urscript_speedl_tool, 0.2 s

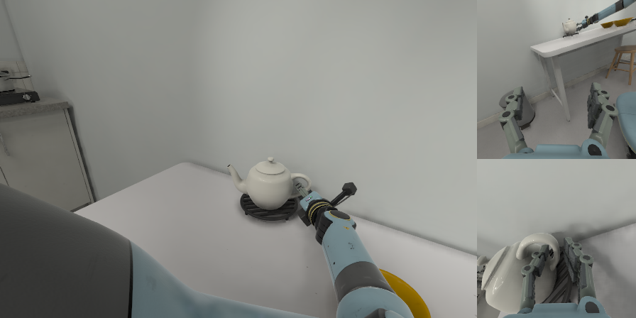R 193 379 617, -3 19 98, 63 76 -13, 29. L -783 459 297, 84 10 54, 50 25 -83, 104. Camera 441, 0 40 91, 100 0 0

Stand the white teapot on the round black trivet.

speedl(in_tool([-0.004, 0.000, -0.059, 0.13, -0.19, -0.05]), a=5) # right
rq_move(185) # right
speedl(in_tool([0.000, 0.000, 0.000, 0.00, 0.00, 0.00]), a=5) # left
rq_move(0) # left
